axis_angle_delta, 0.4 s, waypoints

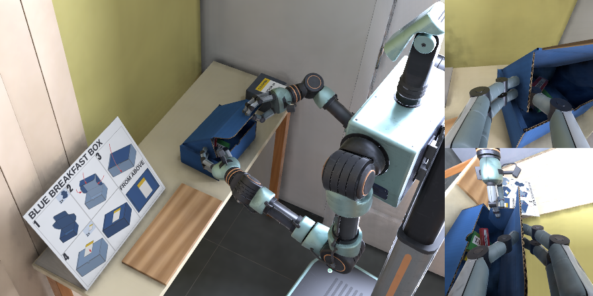R 514 -13 1000, 44 89 -12, 25 1 97, 0, tips 0 -7 144, 12 9 147, -12 6 146. L 562 135 914, 90 -37 -23, -35 -93 14, 0, tips 0 10 145, 12 -7 146, -12 -8 147. Base. Camera -180 1077 2248, 40 -54 -74, -80 -60 1

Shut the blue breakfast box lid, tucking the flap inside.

right position: -0.2 -0.1 -1.1; rotation: -0.27 -0.96 0.04 7.1; gripper: 0.1; thumb: 0.0 1.2 -0.6; index: 0.0 -1.5 -0.6; middle: 0.0 -1.1 -0.5
left position: 0.0 0.0 0.2; rotation: -0.57 0.79 -0.23 0.4; gripper: 0.0; thumb: 0.0 -1.4 -0.7; index: 0.0 0.5 -0.1; middle: 0.0 1.4 -0.6
base: 0.0 0.0 0.0
